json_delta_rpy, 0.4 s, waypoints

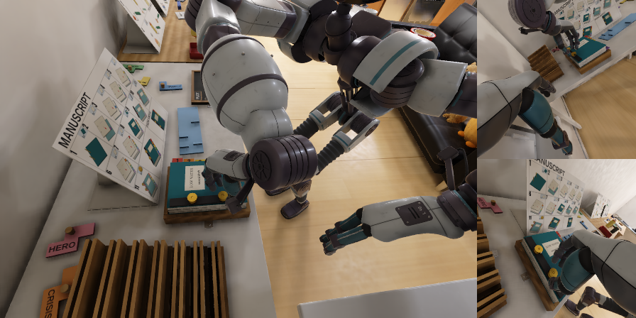R 669 221 119, 0 0 -100, 18 -98 0, 34, tips 21 31 153, 34 85 154, 9 86 155. L 475 479 156, 0 0 -100, -92 39 0, 119, tips 22 14 152, 30 -130 154, 6 -130 154. Base. Camera 820 481 614, -37 -52 -77, -86 50 8

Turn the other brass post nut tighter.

{"right": {"position": {"x": -1.7, "y": 0.5, "z": -17.7}, "rotation": {"roll": 0.0, "pitch": 0.0, "yaw": 0.5}, "thumb": {"thumb_x": -0.6, "thumb_y": -0.4, "thumb_z": 0.3}, "index": {"index_x": 0.0, "index_y": -0.1, "index_z": 0.0}, "middle": {"middle_x": 0.2, "middle_y": 0.3, "middle_z": -0.2}}, "left": {"position": {"x": 0.0, "y": 0.0, "z": -0.1}, "rotation": {"roll": 0.1, "pitch": 0.0, "yaw": 0.1}}, "base": {"forward": 0.0, "left": 0.1, "turn_left": 0.0}}
